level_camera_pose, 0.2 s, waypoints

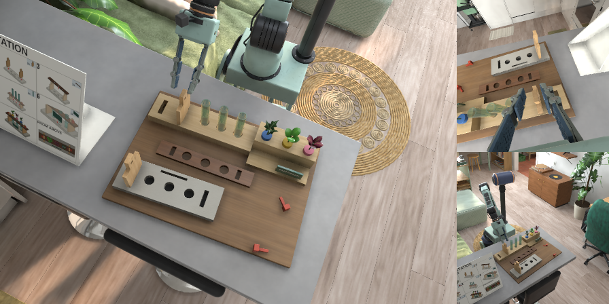R -41 779 588, -21 78 -59, -94 0 33, 36. Base. Camera 974, 9 89 44, 99 -10 0
R490695397479578441406500533036 B500500500

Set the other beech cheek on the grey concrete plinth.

R489703397480578441406500533036
